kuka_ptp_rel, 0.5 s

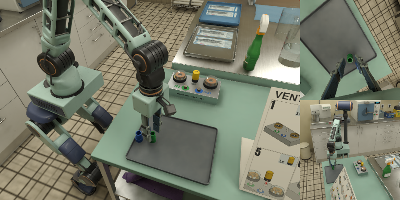R joints -6 22 -21 99 8 60 -5, 502 -93 915, 0 -1 -100, -22 -98 1, 37. Torso joints 241. Base. Camera 691 -461 1452, -34 64 -69, 90 44 -3

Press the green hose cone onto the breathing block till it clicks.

PTP_REL {A1 0.29, A2 0.98, A3 0.28, A4 0.96, A5 0.44, A6 -1.87, A7 -0.37}
